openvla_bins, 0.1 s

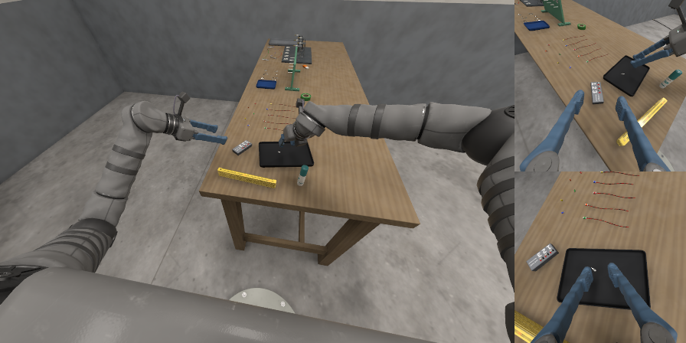R 124 -121 742, -13 9 99, 97 -18 15, 32. L -151 -143 691, 68 2 73, 54 65 -53, 66. Camera 572, 0 -64 -77

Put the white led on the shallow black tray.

129 123 116 128 128 128 66 128 128 128 128 128 128 135
